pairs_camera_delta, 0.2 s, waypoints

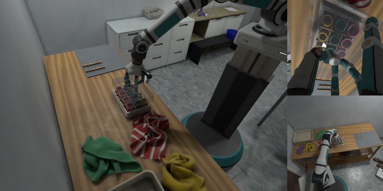R -65 -67 968, -20 71 67, -98 -21 -7, 24, tips 0 -19 146, 100 -32 140, 12 16 146, -13 17 146, -98 -32 141. Base. Camera 769, 5 -73 -68

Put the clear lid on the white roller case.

position x=-11 y=+10 z=+17 rotation rx=+0.1 ry=-0.3 rz=+0.4 grip=-14 thumb thumb_x=+0 thumb_y=+19 thumb_z=-12 index index_x=+1 index_y=+0 index_z=+0 middle middle_x=-13 middle_y=-14 middle_z=-11 ring ring_x=+13 ring_y=-15 ring_z=-11 little little_x=-2 little_y=-1 little_z=-1 | base forward=+0 left=+0 turn_left=+0.0
